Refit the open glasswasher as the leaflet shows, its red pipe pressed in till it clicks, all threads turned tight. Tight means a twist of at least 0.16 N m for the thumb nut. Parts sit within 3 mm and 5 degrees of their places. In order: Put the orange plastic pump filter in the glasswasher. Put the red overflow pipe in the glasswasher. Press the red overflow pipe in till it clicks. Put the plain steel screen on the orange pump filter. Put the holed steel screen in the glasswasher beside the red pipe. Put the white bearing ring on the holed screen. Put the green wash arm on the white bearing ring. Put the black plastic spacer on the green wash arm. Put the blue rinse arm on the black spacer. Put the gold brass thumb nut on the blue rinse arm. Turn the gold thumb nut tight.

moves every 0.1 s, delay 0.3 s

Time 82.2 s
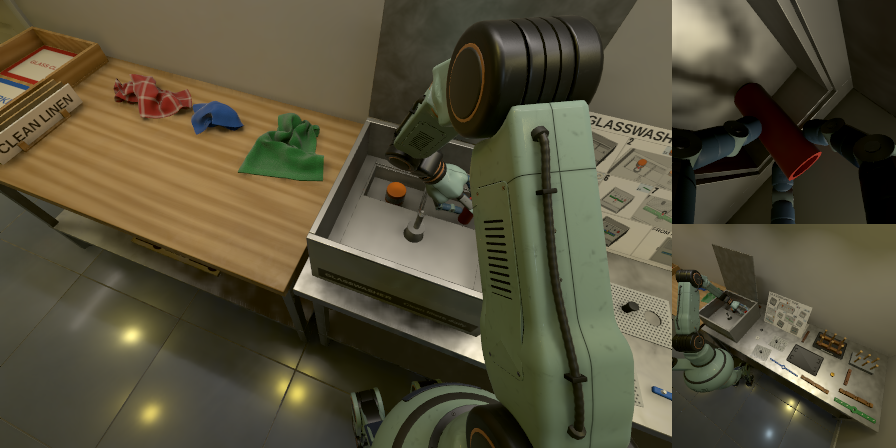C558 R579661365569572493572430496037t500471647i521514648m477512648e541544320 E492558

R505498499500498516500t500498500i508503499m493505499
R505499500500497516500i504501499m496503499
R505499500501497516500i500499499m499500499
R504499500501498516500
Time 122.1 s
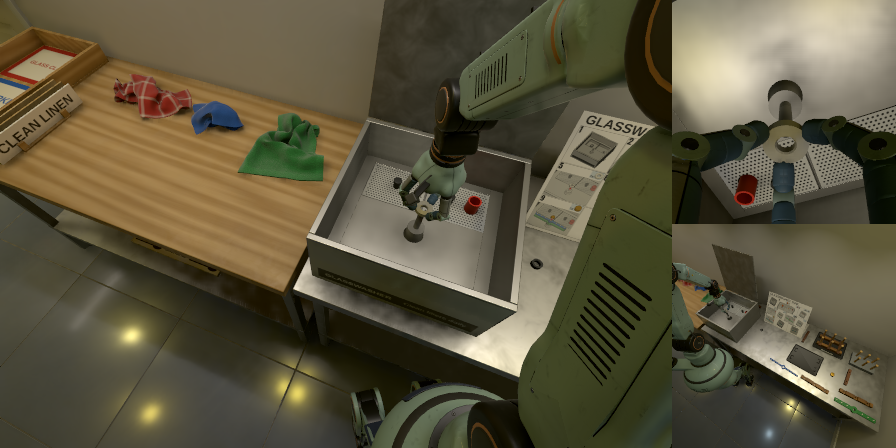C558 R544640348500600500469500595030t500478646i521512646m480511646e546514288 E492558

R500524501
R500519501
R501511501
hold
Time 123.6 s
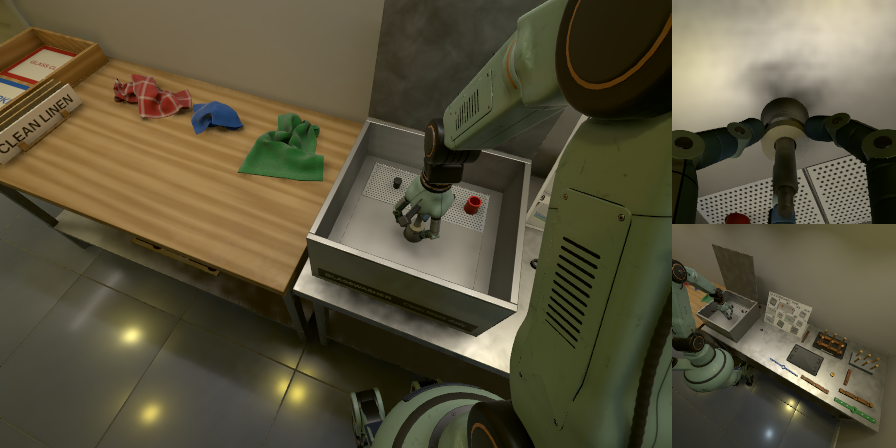C558 R544654348500600500469500595041t500472646i526514646m476513646e545520297 E492558

R502477500
R507464500502500500500
R513455501504500500500i503502500m496502500
R523455503506500499500
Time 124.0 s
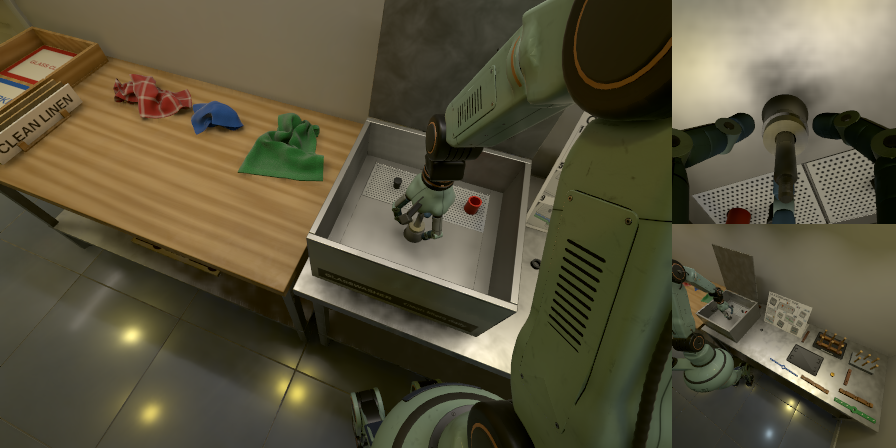C558 R544649348500600500469500595060t500461647i533519646m467519646e546517293 E492558

R534460505509499498500
R542471507511499496500
R548480509512499493500
R551485510513500491500
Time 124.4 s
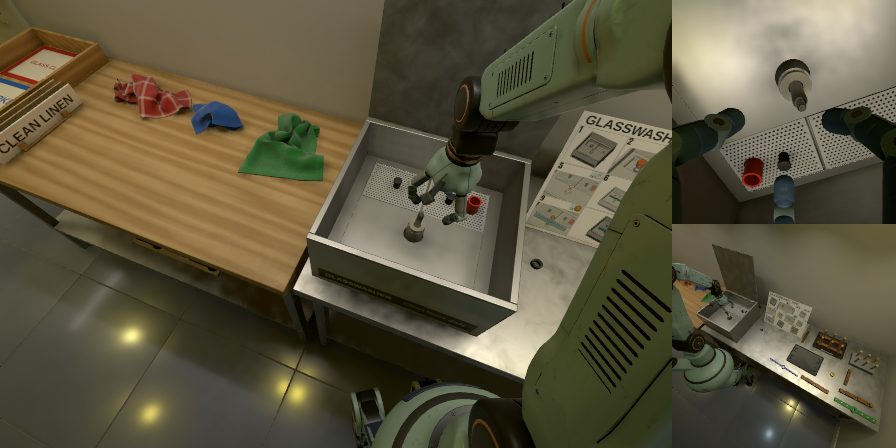C558 R554630350501600510468491594067t500458646i536520646m464521646e549509278 E492558

R551488510512500490500
R552488510512500489500
R551488512512500489500
R550488514511500489500
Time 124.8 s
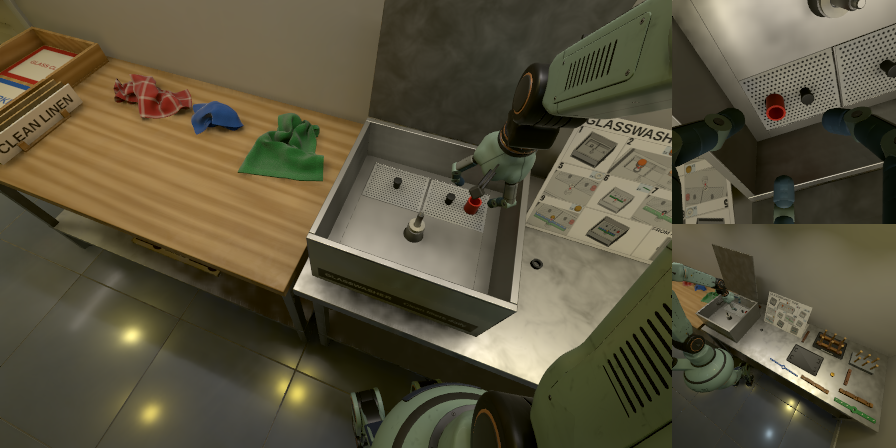C558 R576623354512595528466477591067t500458646i536520646m464521646e551507271 E492558

R548489516511500489500
R540491515509501491500
R530493512506501493500
R517496507504500496500
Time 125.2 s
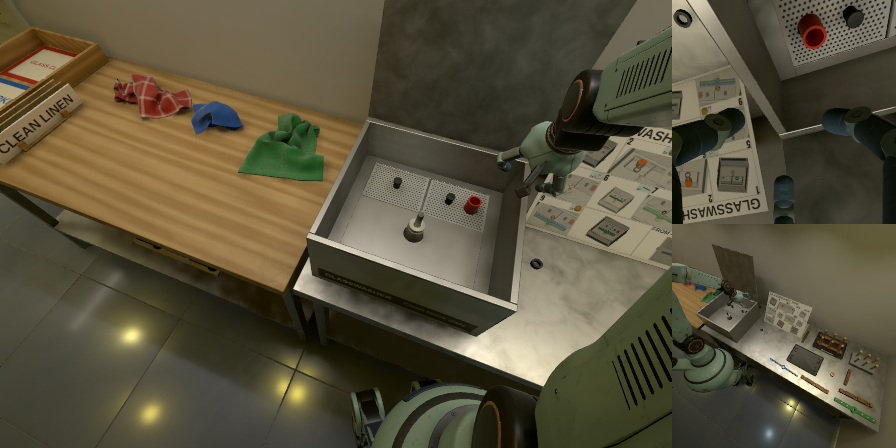C558 R598617361525586543461468586067t500458646i536520646m464521646e554507271 E492558

R507499503502500498500
hold
R500500500
hold
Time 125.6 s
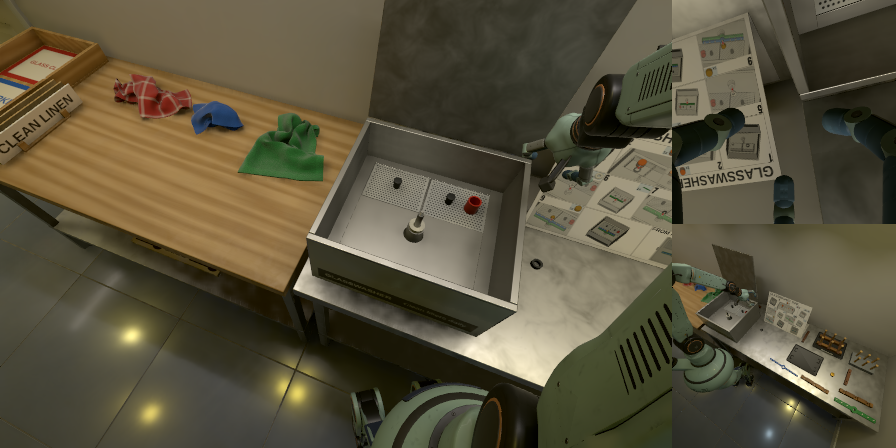C558 R606615364531582549460465585067t500458646i536520646m464521646e556508273 E492558

B499498498
B497494494
B494489489
B492484484
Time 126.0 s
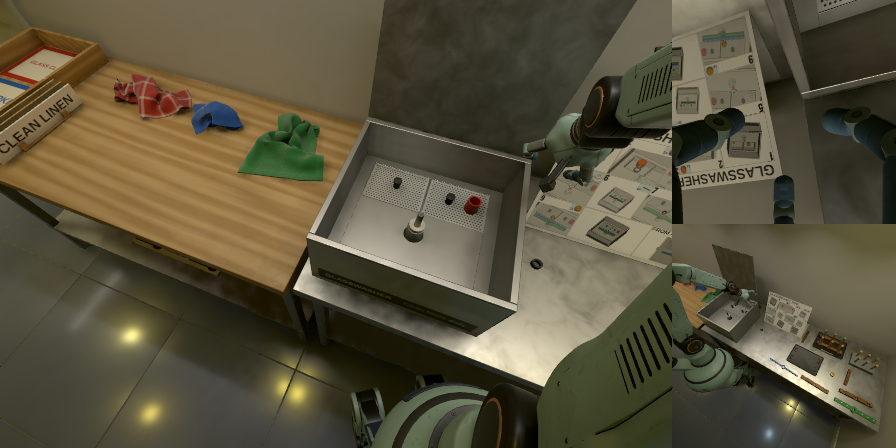C558 R606615364531582549460465585067t500458646i536520646m464521646e556508273 E492558

B490480480
B487476475
B485472471
B484469468
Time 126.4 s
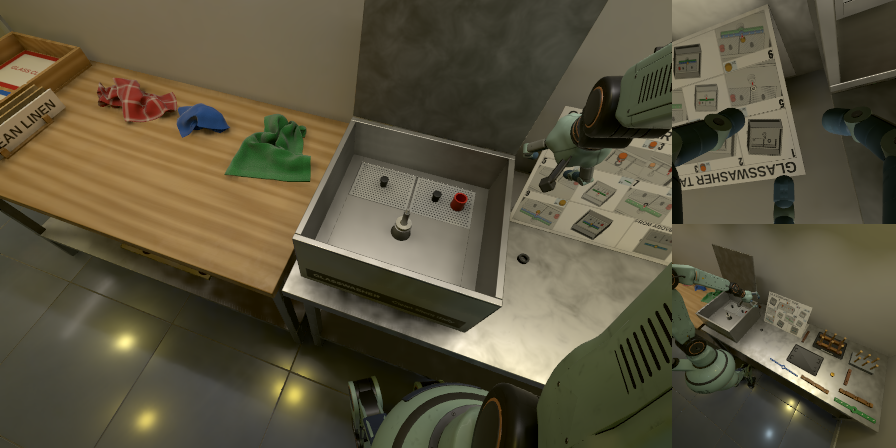C558 R606615364531582549460465585067t500458646i536520646m464521646e556508273 E492558

B482467466
B481465464
B481464463
B481464463
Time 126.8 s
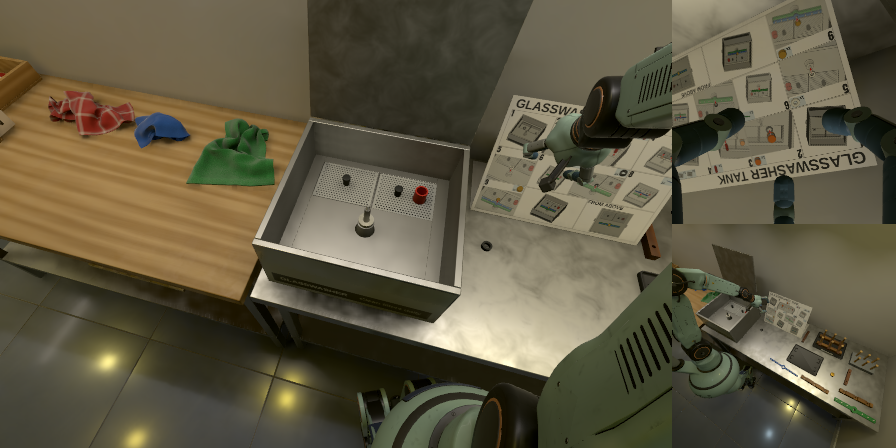C558 R606615364531582549460465585067t500458646i536520646m464521646e556508273 E492558

B481465463
B481466465
B482468466
B484471469
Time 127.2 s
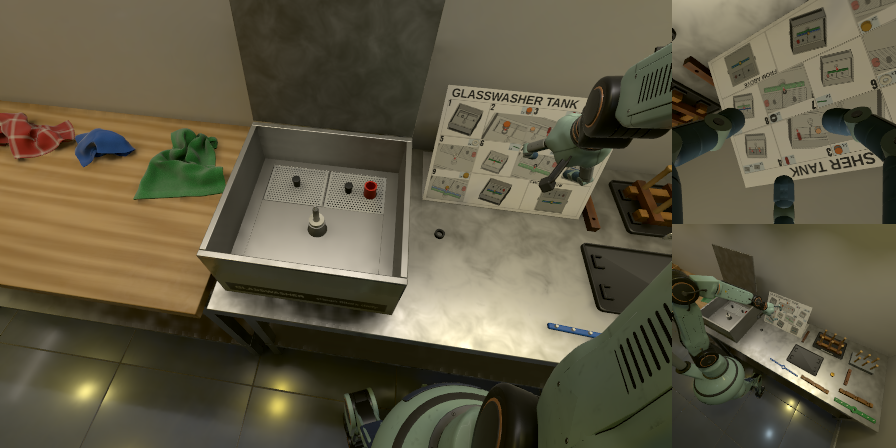C558 R606615364531582549460465585067t500458646i536520646m464521646e556508273 E492558

B486473472
B488476476
B490481481
B493486486
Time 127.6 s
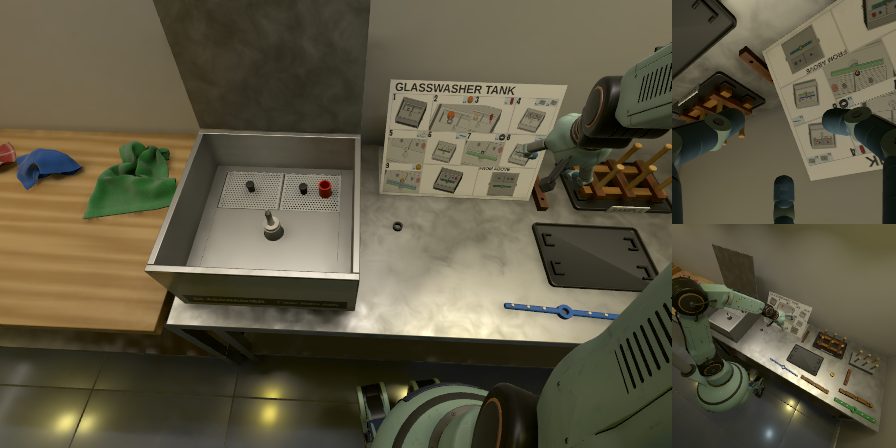C558 R606615364531582549460465584067t500458646i536520646m464521646e556508273 E492558

B495491490
B498495495
B500497497
B500495495
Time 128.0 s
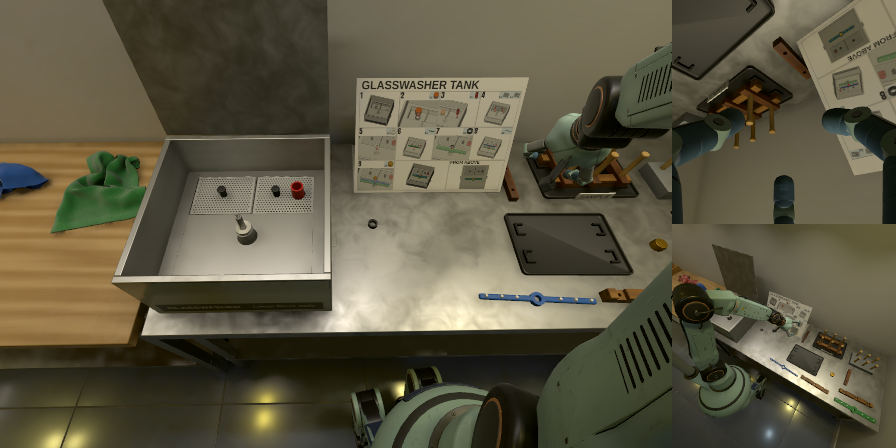C558 R606615364531582549460465584067t500458646i536520646m464521646e556508273 E492558

B499491491
B499485486
B498480482
B498476478
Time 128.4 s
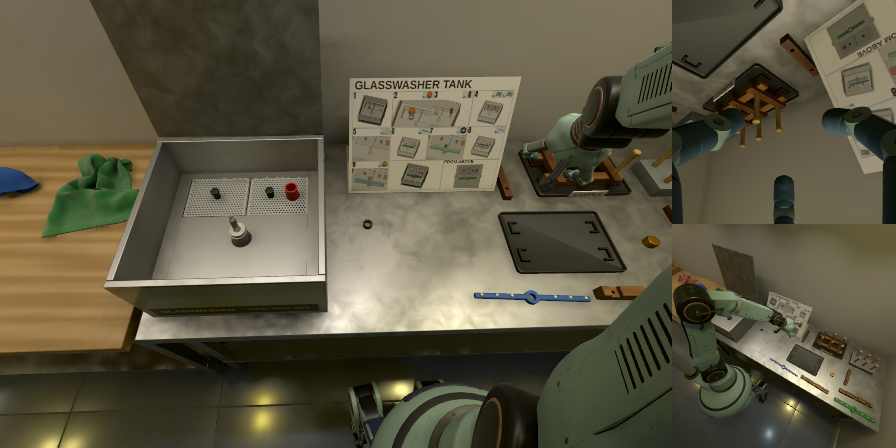C558 R606615364531582549460465585067t500458646i536520646m464521646e556508273 E492558

B498473475
B498470471
B497468469
B497465467
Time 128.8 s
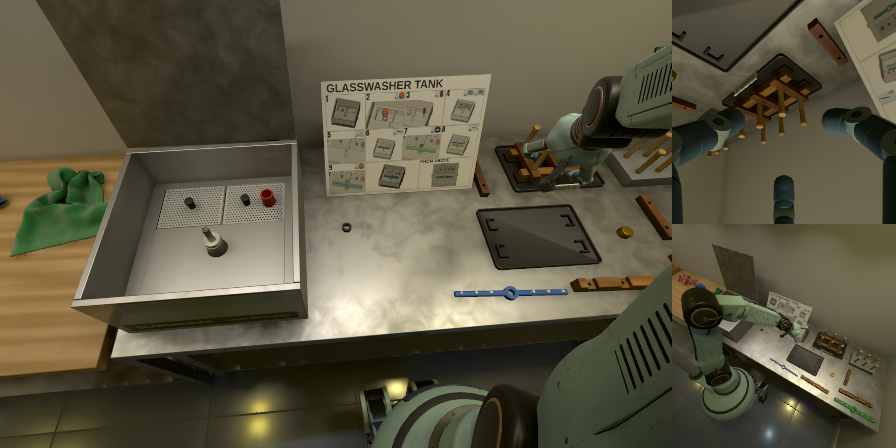C558 R606615364531582549460465585067t500458646i536520646m464521646e556508273 E492558

B497464466
B497463465
B496464465
B496464466
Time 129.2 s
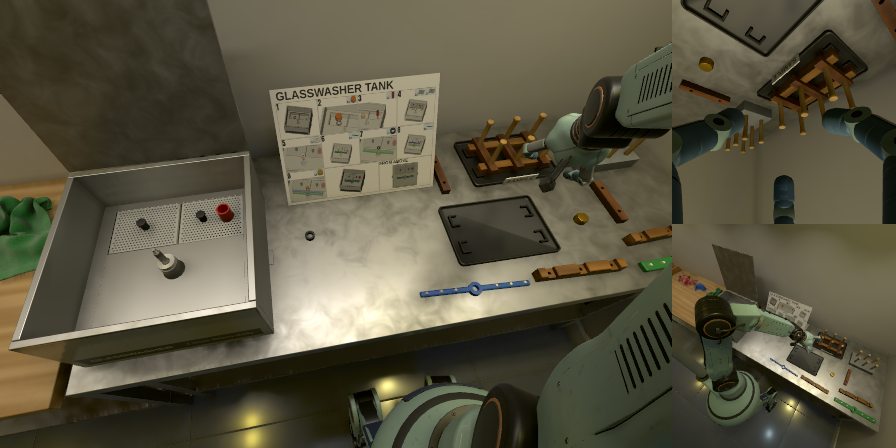C558 R606615364531582549460465585067t500458646i536520646m464521646e556508273 E492558

B497465467
B498466468
B498469470
B497472472
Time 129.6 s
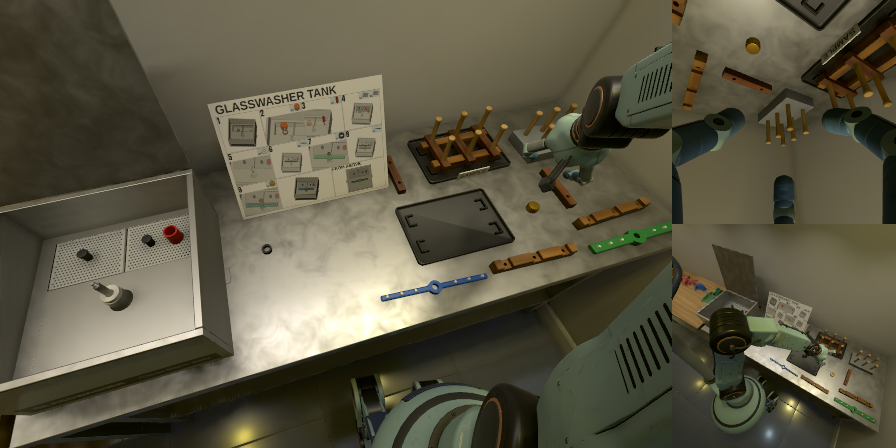C558 R606615364531582549460465584067t500458646i536520646m464521646e556508273 E492558

B497475476
B498479480
B499482484
B500487488
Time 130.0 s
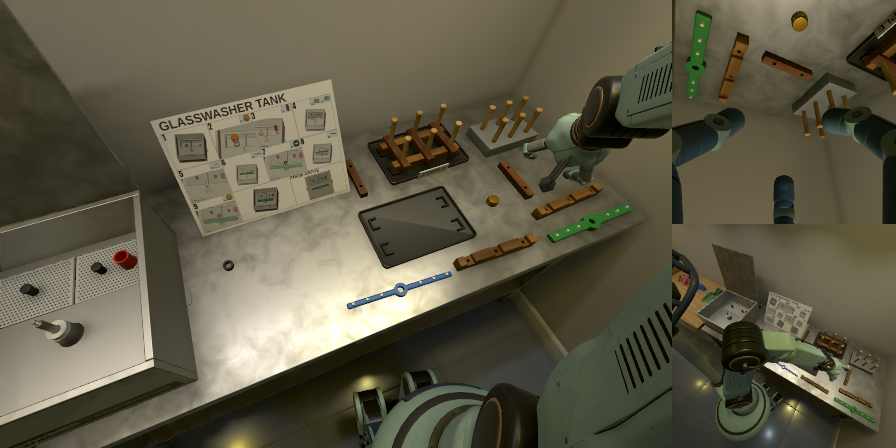C558 R606615364531582549460465585067t500458646i536520646m464521646e556508273 E492558

B500492492
hold
hold
hold
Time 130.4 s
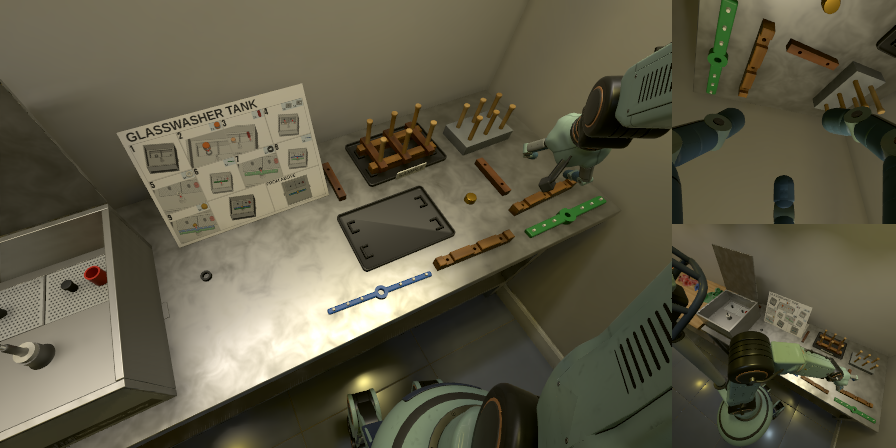C558 R606615364531582549460465585067t500458646i536520646m464521646e556508273 E492558

hold
hold
R509509502497500500500
R518519504494501501500
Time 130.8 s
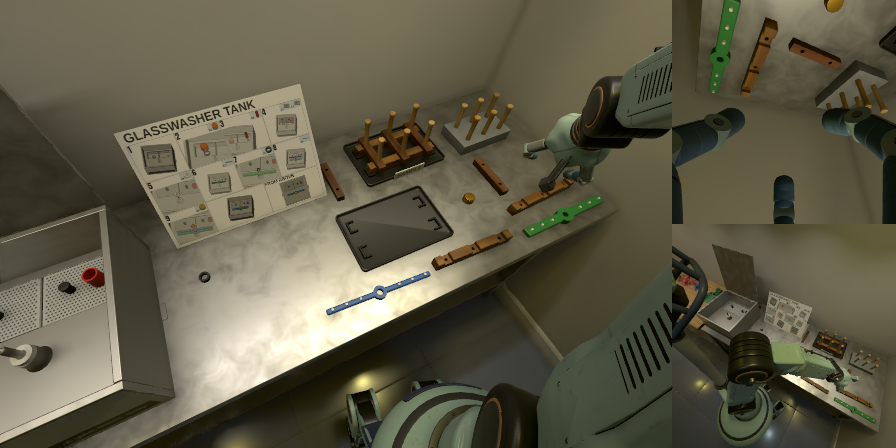C558 R606615364531582549460465585067t500458646i536520646m464521646e556508273 E492558

R527529507490501502500
R534535508487500503500
R537537508486500505500
R537537508486500505500
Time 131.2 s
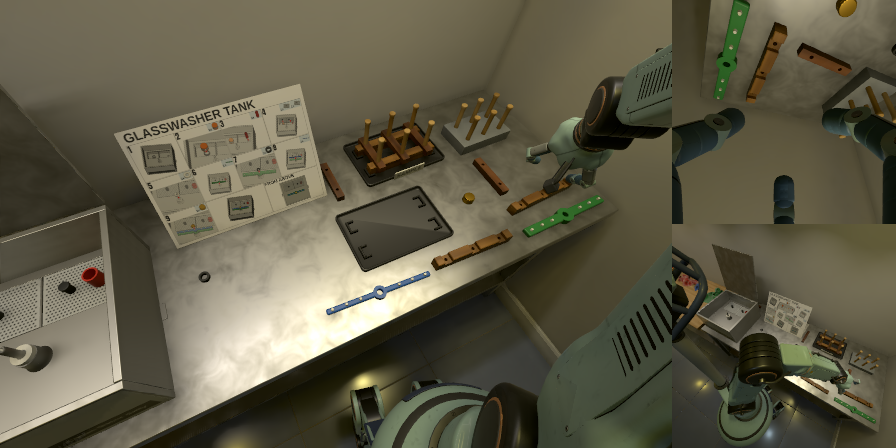C558 R613623366530586541461472588067t500458646i536520646m464521646e561512282 E492558

R537537508487499505500
R537538509487498507500
R537538509489497509500
R537538508490497511500
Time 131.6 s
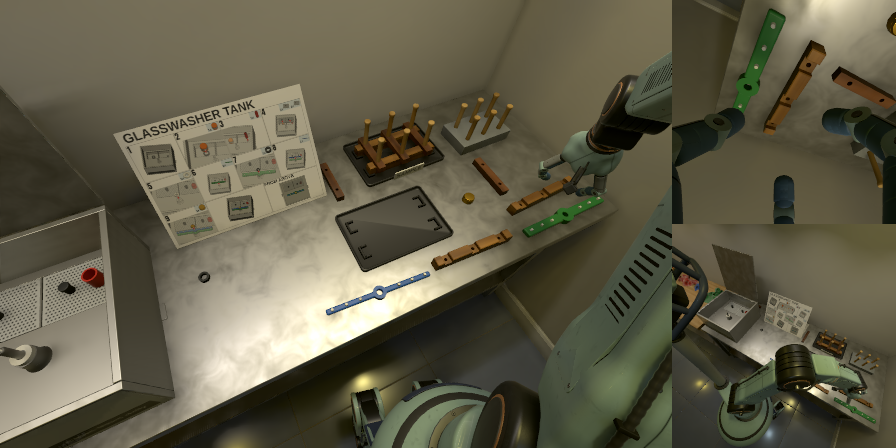C558 R629640369523595521461489592067t500458646i536520646m464521646e576526298 E492558

R536538507492497511500
R532537507493498510500
R523531506495499507500
R514523504497499503500
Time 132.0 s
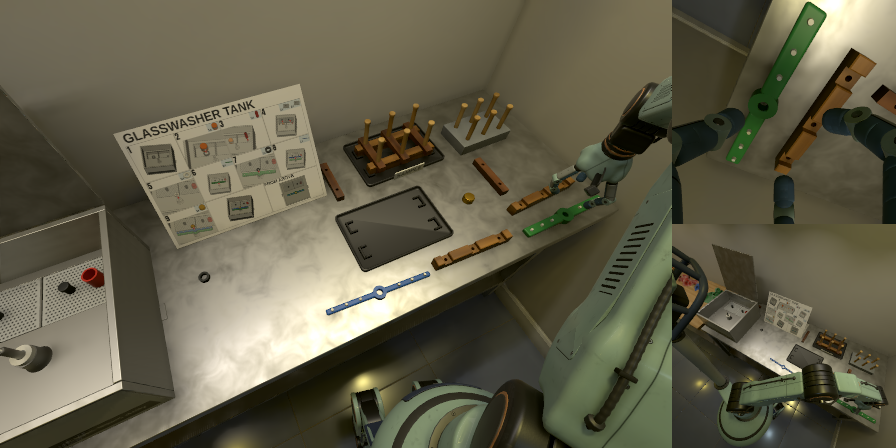C558 R645657371507600506459497591067t500458646i536520646m464521646e593548310 E492558

R507511502
R502503501500500500500
hold
R500500500
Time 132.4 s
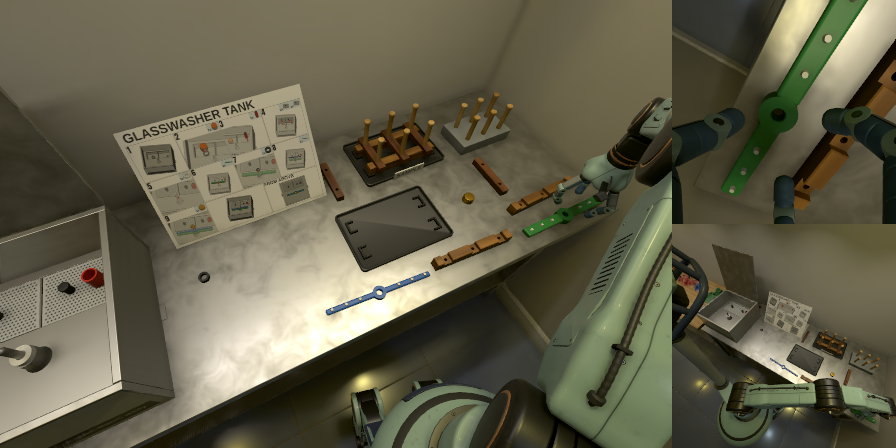C558 R652668373500600500457500590067t500458646i536520646m464521646e601564314 E492558

R500501500
R500509500
R500517500500500499500
R500521500
R500521500
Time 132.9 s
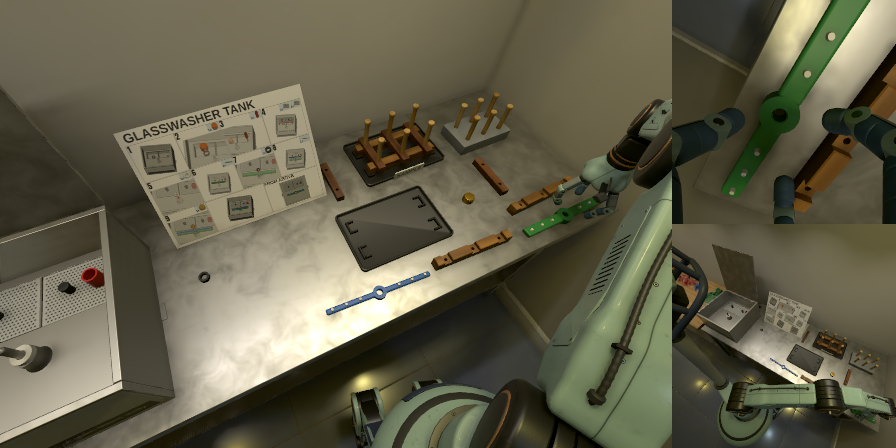C558 R652669373500600500457500591067t500458646i536520646m464521646e602565314 E492558

R500519500
R501516500
R501509500
R500503500
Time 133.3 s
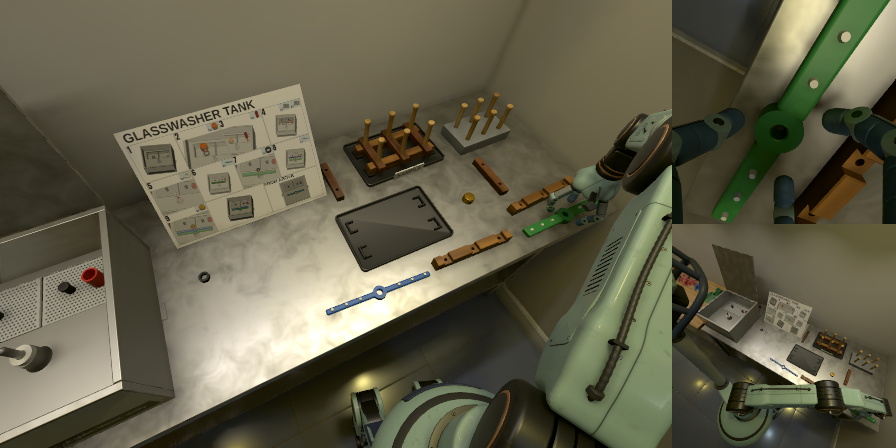C558 R652678373500600500457500590067t500458646i536520646m464521646e602571315 E492558

hold
hold
hold
hold
Rt500512500i490495500m510494500
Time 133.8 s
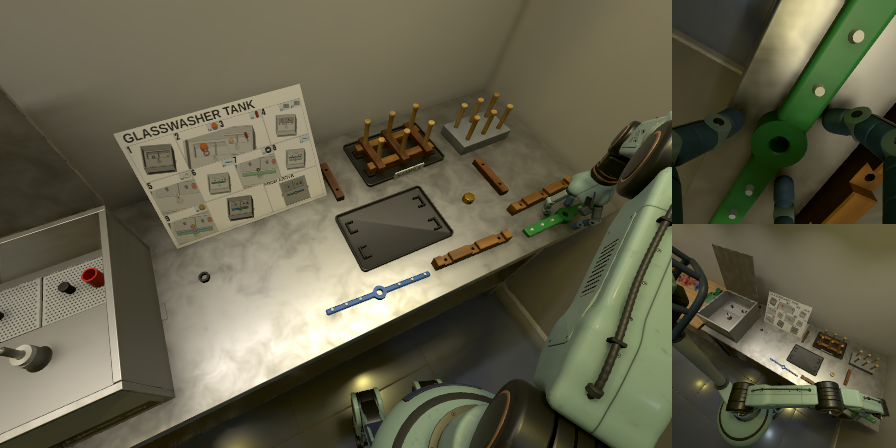C558 R652680373501600500457500590067t500458646i536520646m464521646e603572316 E492558

hold
Rt500512500i490494500m510494500
Rt500505500i492495500m509495500
Rt500508497i491494497m509495497
Rt500520491i478486488m522487489
Rt500531484i468480478m531480479
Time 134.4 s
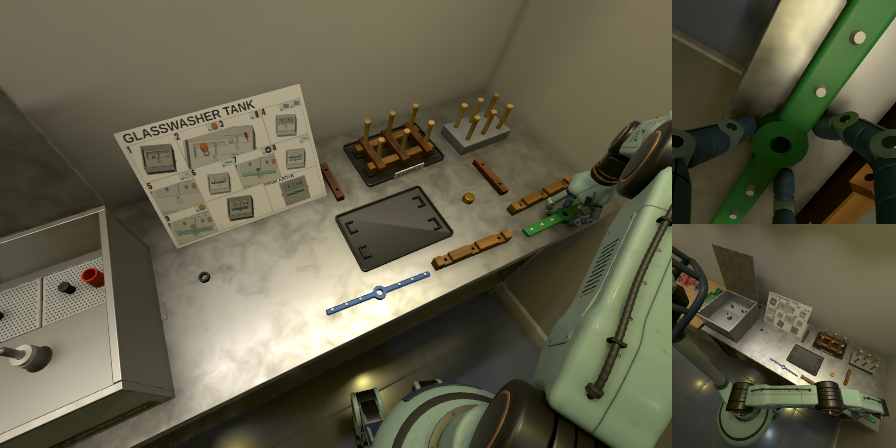C558 R652680373501600500457500590046t500469647i527516646m473516646e603572316 E492558

Rt500531484i472479480m527480481
Rt500534483i474477481m524480483
Rm524480483
Ri475476481m523479483
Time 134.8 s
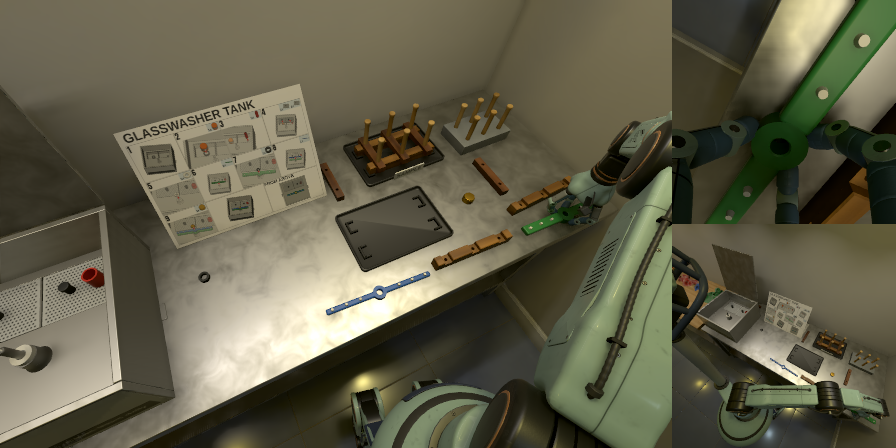C558 R652680373501600500457500590033t500471646i518515643m483513643e603572316 E492558

Rt500532484i475475481
hold
R498494501501501500500
R495482501501501499500t500533483i476474480m522479483
R487471502503503497500
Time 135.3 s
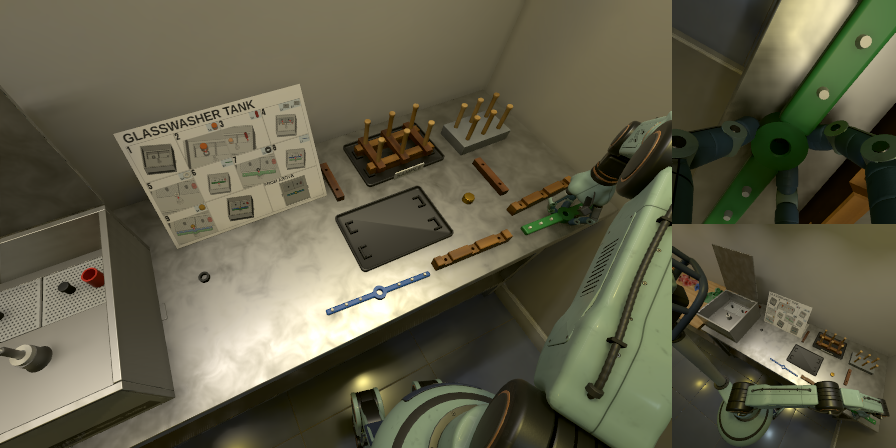C558 R652680373501600500457500590033t500471646i517515644m483513643e603572316 E492558

R477463505505506495500i477474481m521479484
R469461507506508493500
R464462508508509492500
R462464508509510493500i478473481m520478485
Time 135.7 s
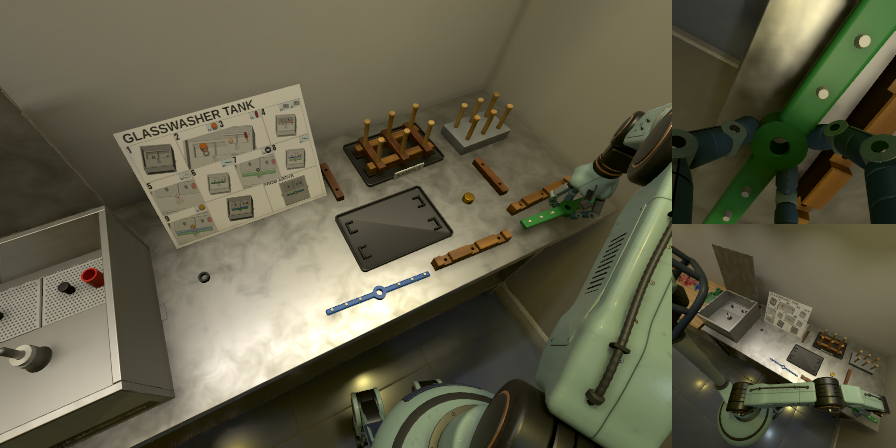C558 R646669374505600505462497593033t500471646i518514644m483513643e597559314 E492558

R462464508510510494500
R463465509511509495500
R463465509512509497500i479473481m519478485
R463466508513509499500
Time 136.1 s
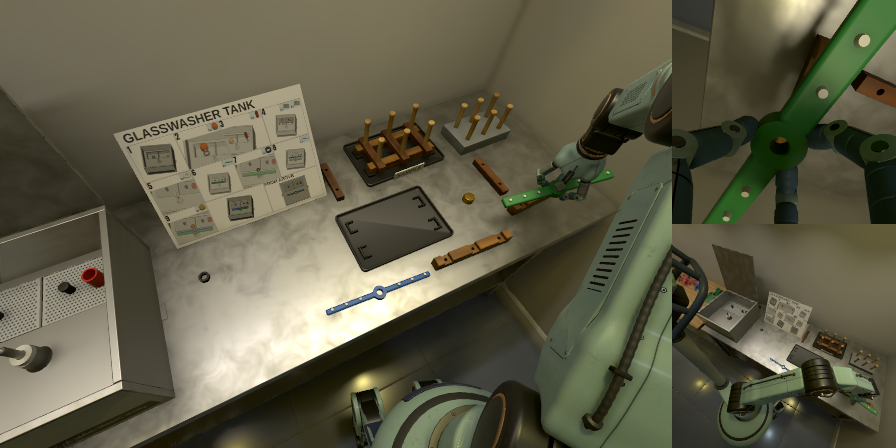C558 R631653378518597517475488596033t500470646i518514644m483512643e582538309 E492558

R463465508514508500500t500534482i479473482m518478486
R463465508514508502500
R463465509515508503500i480473482m517478487
R464466509515507504500
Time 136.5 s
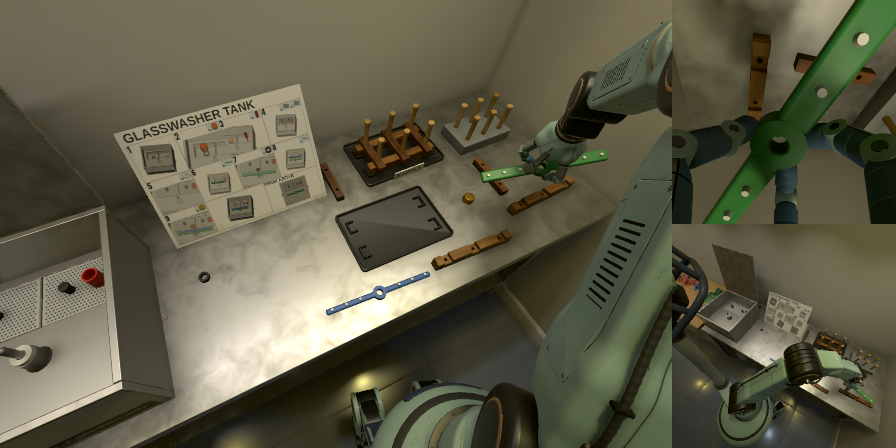C558 R614637383524591533487469594033t500470646i518513644m483512643e569525300 E492558

R465467508514506504500
R470471507513505504500i481472483m516478487
R477478505510503504500
R486487504506502503500m515478487
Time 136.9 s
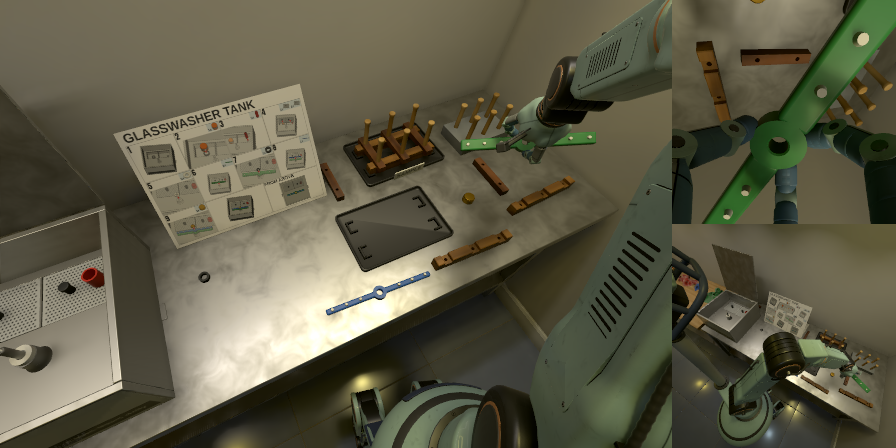C558 R599622387524583550499448586033t500470646i518513644m483512644e559516290 E492558

R494495502
Ri482472483m513478488
hold
hold
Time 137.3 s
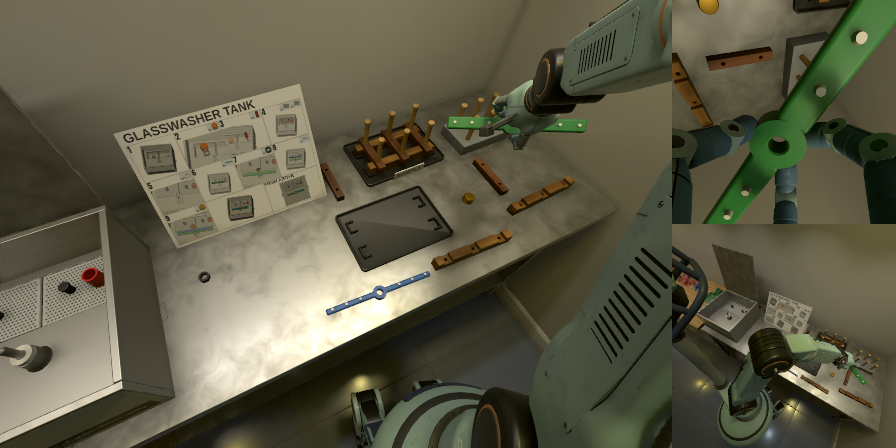C558 R592615389523578558505440580033t500469646i518513644m483511644e556513285 E492558

hold
Rt500536481i483472483m512477488 B500501501
B500503508
B499508520
B498514534
Ri483472484m511476489 B497519547
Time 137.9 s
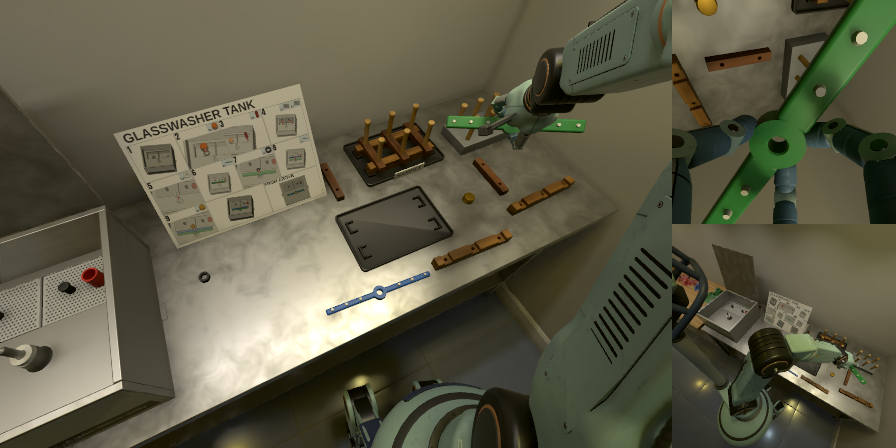C558 R592615389523579558504440580033t500469646i518512644m483511644e556513285 E492558

B497523558
B496526566
B495529571
B495529572
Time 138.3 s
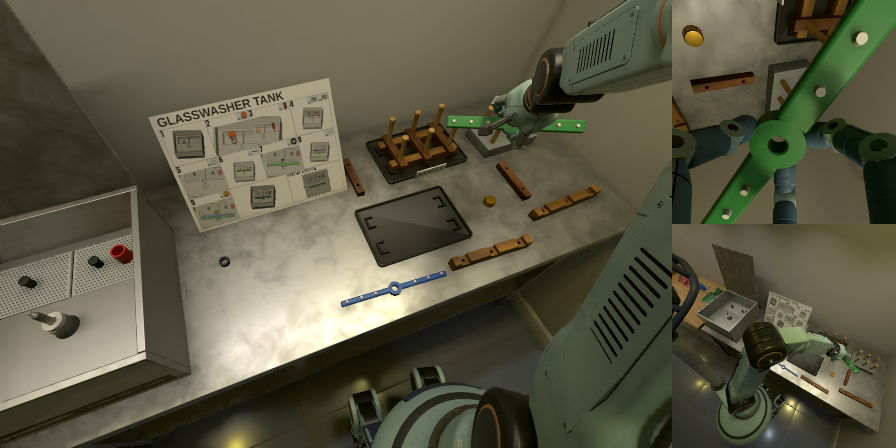C558 R592615389523579558504440580033t500469646i518512644m482511644e554513285 E492558

B495528570
B496526567
B496523560
B497519549
